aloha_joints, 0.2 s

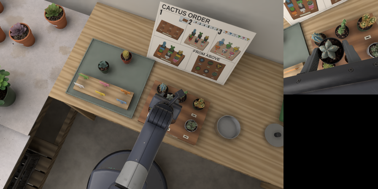R joints 14 8 93 -1 45 3, 515 -116 186, 54 -15 -83, -27 -96 0, 55. Torso joints 392. Base. Camera 279 -49 1048, 26 6 -96, 21 -98 0
[0.241, 0.134, 1.623, -0.026, 0.785, 0.047, 0.50, 0.392, 0.000, 0.000, 0.000]

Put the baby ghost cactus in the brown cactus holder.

[0.321, 0.093, 1.754, -0.007, 0.695, 0.015, 0.44, 0.393, 0.000, 0.000, 0.000]
